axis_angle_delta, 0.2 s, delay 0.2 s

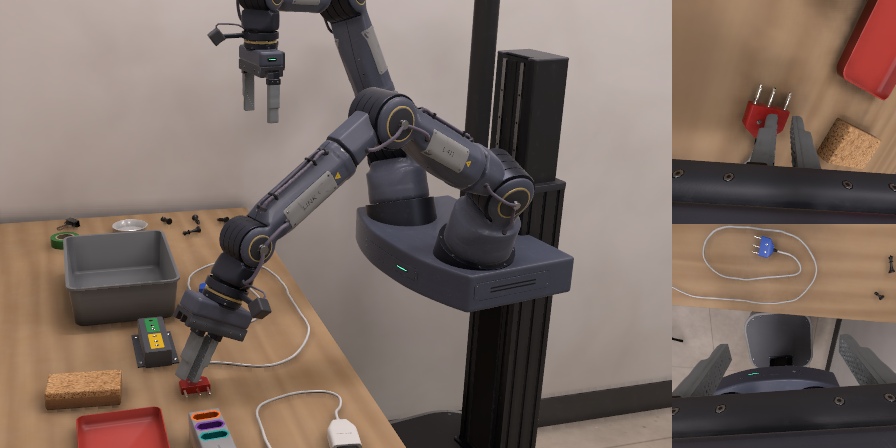R 440 -69 347, 0 0 -100, 0 -100 0, 110. L 721 320 32, 47 8 -88, 86 16 48, 13. Camera 1097 1518 710, -44 -84 -33, -89 45 3

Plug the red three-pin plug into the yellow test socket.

right position: 0.0 0.0 0.0; rotation: 0.19 -0.98 0.00 0.1
left position: -3.5 -0.7 -0.1; rotation: -0.12 0.99 -0.04 0.8; gripper: 1.4
